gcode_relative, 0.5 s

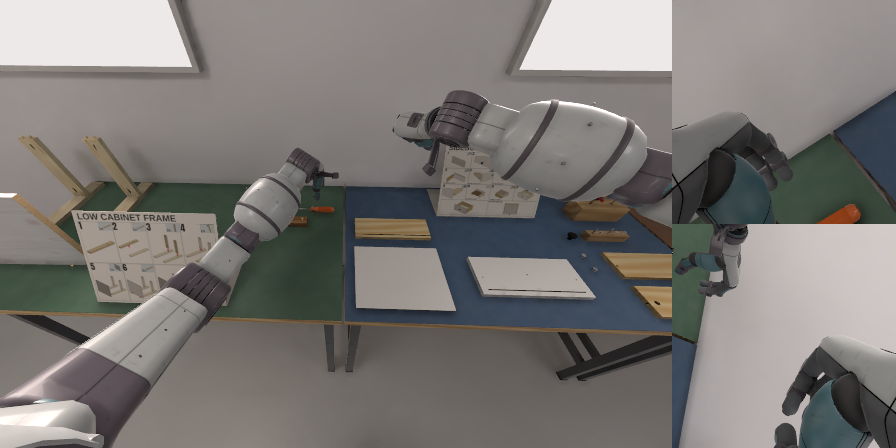R 800 -211 1199, 63 -43 -64, 64 76 12, 2, tips 24 42 134, 27 75 136, 9 54 93. L 899 104 934, 14 0 -99, -99 0 -14, 50, tips 21 -23 153, 33 -93 154, 9 -93 154. Base. Head 2 46. Camera 127 3 1536, 70 3 -72, 4 -100 0

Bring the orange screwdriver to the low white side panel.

T1 G91 G1 X0.0 Y0.0 Z0.0 A0.0 B0.0 C0.0 S2.1
T2 G91 G1 X15.2 Y-2.1 Z-35.4 A0.0 B6.6 C-0.5 S50.2
